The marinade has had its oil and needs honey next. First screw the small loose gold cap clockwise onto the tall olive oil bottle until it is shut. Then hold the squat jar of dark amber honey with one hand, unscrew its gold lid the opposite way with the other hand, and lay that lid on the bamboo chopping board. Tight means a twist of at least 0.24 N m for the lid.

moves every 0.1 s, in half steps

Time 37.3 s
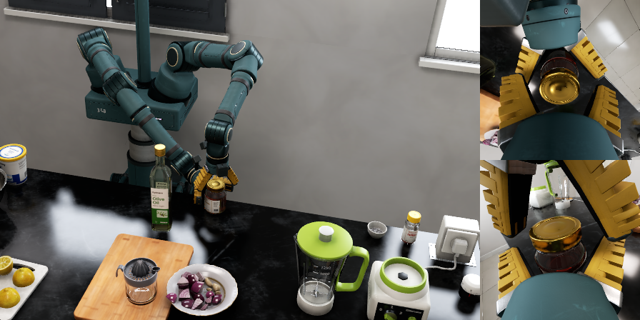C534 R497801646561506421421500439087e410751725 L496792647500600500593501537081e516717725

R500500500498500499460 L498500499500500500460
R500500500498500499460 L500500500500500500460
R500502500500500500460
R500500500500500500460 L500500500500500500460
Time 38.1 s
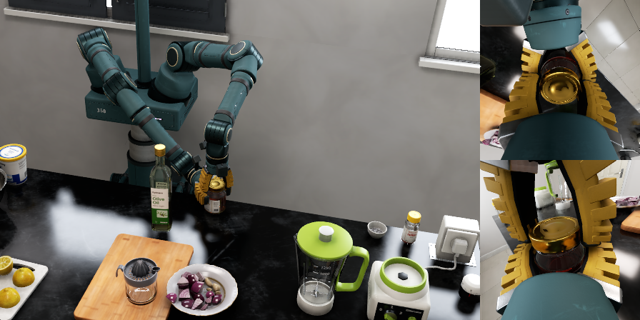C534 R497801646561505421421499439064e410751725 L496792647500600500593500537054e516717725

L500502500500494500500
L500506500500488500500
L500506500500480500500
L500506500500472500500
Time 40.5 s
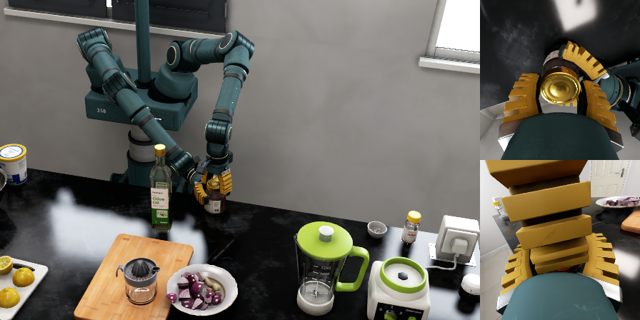C534 R497801646562505421421500438063e410751725 L496792647500600500420500560054e508709723

L501498498501396498500e475482492
L501498498500394500500
L501498498500394500500
L501496498501396498500
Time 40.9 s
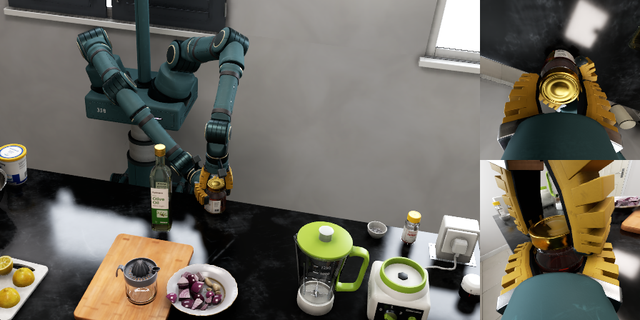C534 R497801646562505421421499438063e410751725 L496792647500600500401500486054e503705722

L501494498501396498500
L501492498499392498500
L502492501498396499500e492492500
L502490501500396500500e503498503
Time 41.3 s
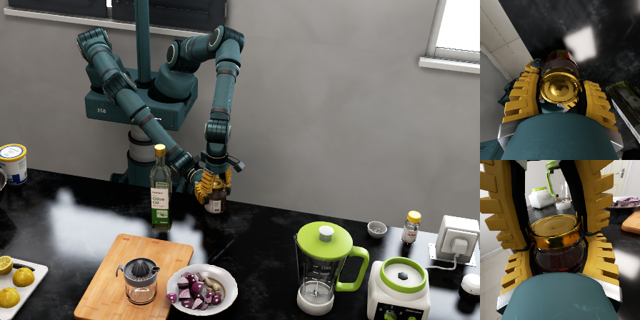C534 R497801646562505422422499438063e410751725 L496791647500600500440500420054e500703722

L502490499500394500500e501498502
L501490498501394498500e499496504
L500492500501396498500e501498502
L502492501500396500500e499496502
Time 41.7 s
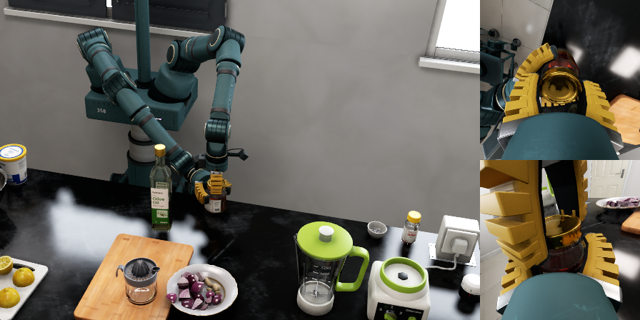C534 R497800646562505422421499438063e410751725 L496791647500600500515500401054e500703722

L502494501500396500500e501498502
L500492500501398498500
L500492500501408498500
L499500502500426500500
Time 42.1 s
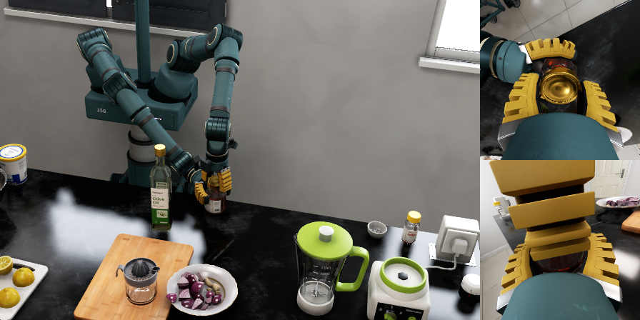C534 R497801646562505421421499438063e410751725 L496789647500600500576500435054e499702722

L499504502500444500500
L500502500500460500500
L500502500500480500500
hold
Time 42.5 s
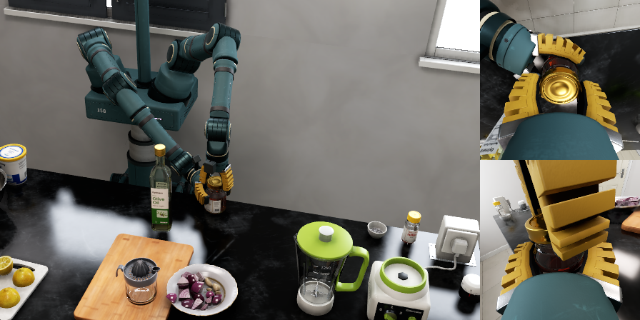C534 R497801646562505421421499438063e410751725 L496790647500600500589500455054e497701721

hold
L500500500
R499500498502500501519 L500498500
L500486500
L500470500
R500500500 L496444501
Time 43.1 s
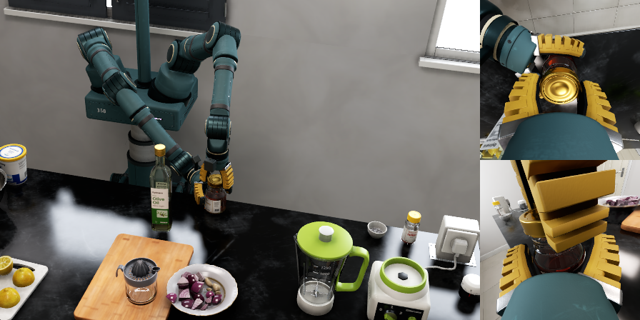C534 R497801646562505421421500438086e410751725 L496787647500600500589500455054e497700722

L485420502498502501500
L448420505490508505500
R499500502 L412434509481512509500
R493498510 L390446512476514509500
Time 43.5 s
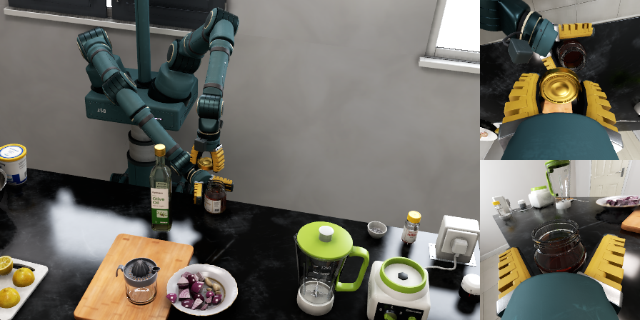C534 R497801646562506422421500438087e410751725 L485771648496600492587499451054e494689729

R483496520 L385450513476516511500
R467492538 L381452512474518511500
R450490556 L382456510474520509500
R432486565504500501500e440426486 L378460502472528504500
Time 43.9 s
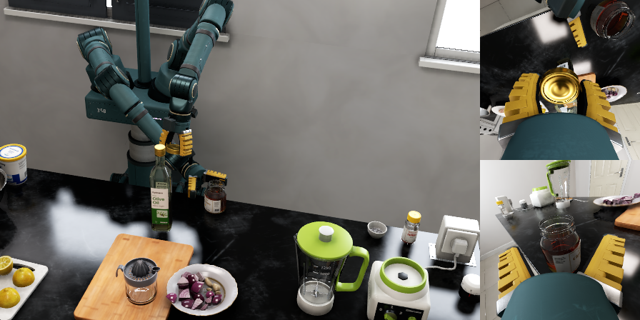C534 R490799654562506421421500438087e402743722 L460761650487596474580494440054e489680737

R421486568507498504500e432422490 L380468495471536499500
R416486569508496507500e429428493 L387482486469546491500
R411488567510496507500e427432499 L394494476470554482500
R410486562510498507500e427432505 L409506468472556477500
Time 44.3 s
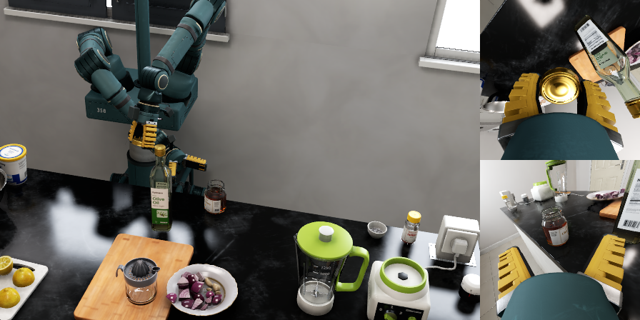C534 R472796669563513423423500437087e387727720 L435756647482589459555474420054e482678735

R409484560512498508500e430436510 L425514465475556472500
R405482557514500510500e430434516 L438520462476556468500
R403482552514502510500e432434523 L447526461479556466500
R399480549515504511500e432432530 L455530457482556463500
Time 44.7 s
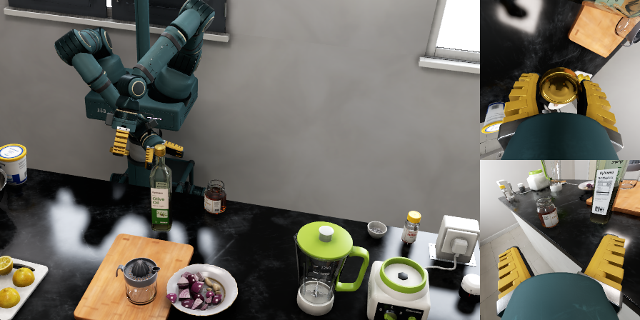C534 R451793681561524425422501437087e372712724 L421760639483586451509452413054e474684726

R399478544517504512500e434428538 L459532456483556461500
R401478537517506513500 L465532456484554462500
R402478533517510513500 L472536454485554460500
R416480529515510511500 L482538449488554459500
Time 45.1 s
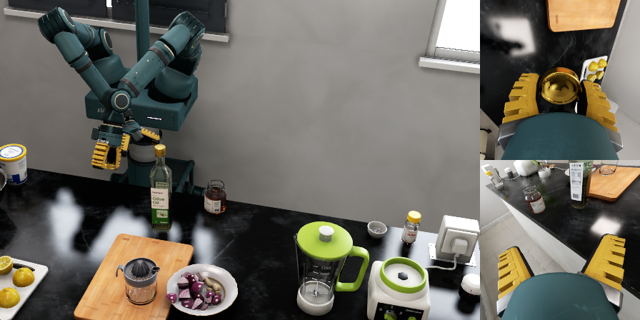C534 R430788690555539426419501441087e358698733 L413767629487584448459448425054e466694717

R433484521514506510500 L492542445488552457500
R454490513510504507500e481464534 L510548440491550453500
R474494509505504504500 L523552438496548453500
R488498505 L548558431500544452500
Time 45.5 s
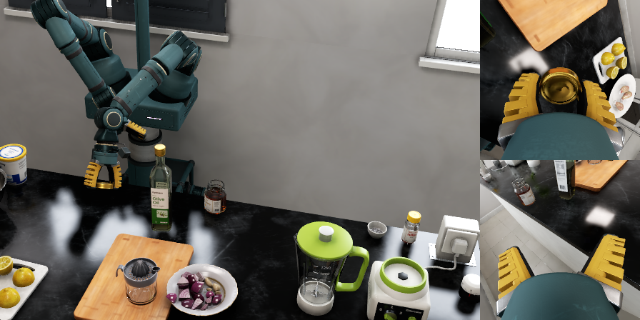C534 R419785694550547427417501444087e353690740 L414777617496584447420465451054e461708708

L566562426502540453500
L574570429503534457500
L567572437505528464500
L546572451503518476500
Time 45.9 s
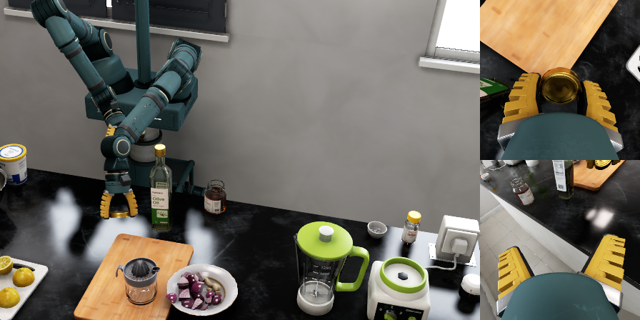C534 R418785694549547427417501445087e353690740 L428792602509585449403495474054e457729701

L526566470501508490500
L512550483
L505530489498500499500
L501514496
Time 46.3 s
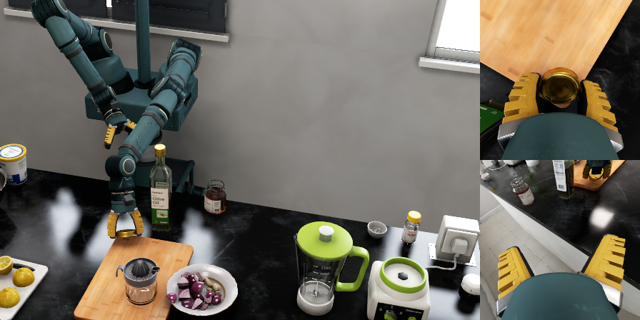C534 R419785694549547427417501445087e353690740 L432803597512585449402500478054e454742700

hold
hold
L500500500
L500504500
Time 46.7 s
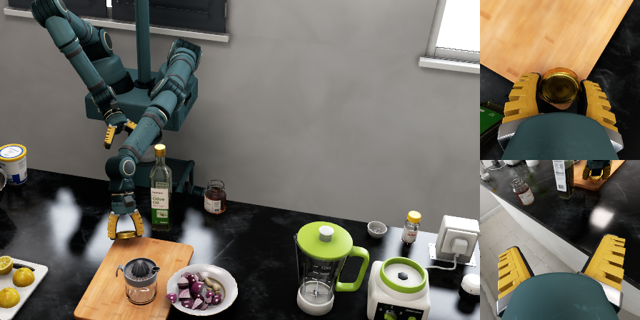C534 R419785694549547427417501445087e353690740 L432804597512585448402500478054e454742700

L500508500
L500510500
L500512500
L500510500
